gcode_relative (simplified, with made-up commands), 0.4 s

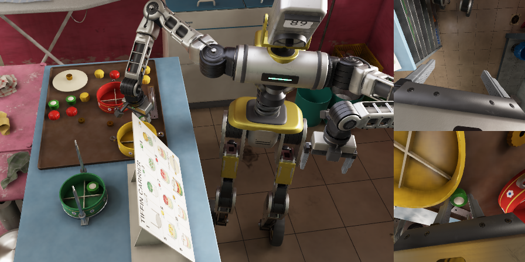R 26 -488 28, -23 11 -97, -43 -90 0, 39. L 379 137 265, 0 0 -100, 0 100 0, 110. Base. Camera 1161 -170 1189, -68 -6 -73, -12 99 3

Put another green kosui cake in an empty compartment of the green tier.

T1 G91 G1 X4.0 Y-3.3 Z47.6 A0.0 B0.0 C0.0 S37.6
